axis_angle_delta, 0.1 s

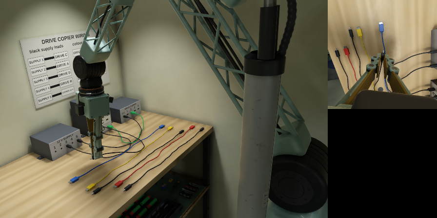R 662 308 73, -1 7 -100, 99 12 0, 10. Base. Camera -292 537 613, 81 -46 -37, -51 -86 -5

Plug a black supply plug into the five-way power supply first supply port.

position: 2.6 2.2 0.1; rotation: 0.00 0.00 -1.00 15.5; gripper: 0.0
base: 0.0 0.0 0.0
